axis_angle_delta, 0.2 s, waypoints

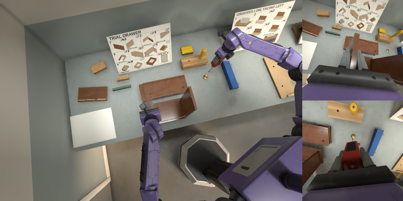R 609 -286 1103, 1 0 -100, -7 -100 0, 46. L 626 220 1156, 62 -35 -71, -41 -91 9, 19. Base. Camera 465 314 2008, 20 -14 -97, -61 -80 -1

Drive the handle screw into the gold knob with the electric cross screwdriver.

right position: -0.2 0.0 0.2; rotation: 0.00 -1.00 -0.01 0.1; gripper: 3.6
left position: -1.5 -2.6 0.4; rotation: -0.93 0.36 0.01 2.0; gripper: 0.0
base: 0.0 0.0 0.0
